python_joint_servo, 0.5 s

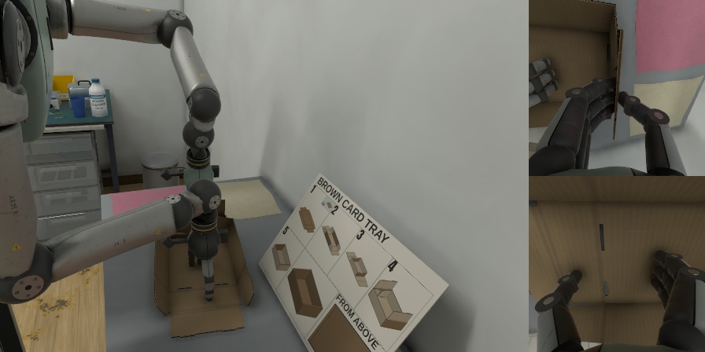R joints -7 2 -20 104 -6 -96 -59, 397 -105 19, 1 1 -100, 11 99 1, 107, tips 0 -62 145, 23 61 147, 0 62 146, -23 60 147. L joints 87 9 -118 100 -74 -11 80, 432 77 118, 5 20 -98, 20 96 20, 0, tips 0 9 144, 23 -7 147, 0 -6 147, -23 -6 147. Torso joints 855. Base. Camera 202 -793 670, 39 80 -45, 91 -41 8
right.servo_j([-0.118, 0.029, -0.343, 1.808, -0.096, -1.676, -1.025])
right.gripper.move(0.107)
right.move_thumb(0.000, -0.062, 0.145)
right.move_index(0.023, 0.061, 0.147)
right.move_middle(0.000, 0.062, 0.146)
right.move_ring(-0.023, 0.060, 0.147)
left.servo_j([1.513, 0.157, -2.061, 1.745, -1.288, -0.186, 1.398])
left.gripper.move(0.000)
left.move_thumb(0.000, 0.009, 0.144)
left.move_index(0.023, -0.007, 0.147)
left.move_middle(0.000, -0.006, 0.147)
left.move_ring(-0.023, -0.006, 0.147)
torso.move(0.855)
base.move(0.000, 0.000, 0.000)

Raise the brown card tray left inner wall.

right.servo_j([-0.123, 0.049, -0.365, 1.770, -0.094, -1.629, -1.009])
right.gripper.move(0.091)
right.move_thumb(0.000, -0.056, 0.147)
right.move_index(0.023, 0.054, 0.149)
right.move_middle(0.000, 0.061, 0.146)
right.move_ring(-0.023, 0.061, 0.146)
left.servo_j([1.511, 0.275, -2.050, 1.797, -1.207, -0.198, 1.315])
left.move_thumb(0.000, -0.010, 0.134)
left.move_index(0.023, 0.004, 0.141)
left.move_middle(0.000, 0.004, 0.142)
left.move_ring(-0.023, 0.004, 0.142)
torso.move(0.854)
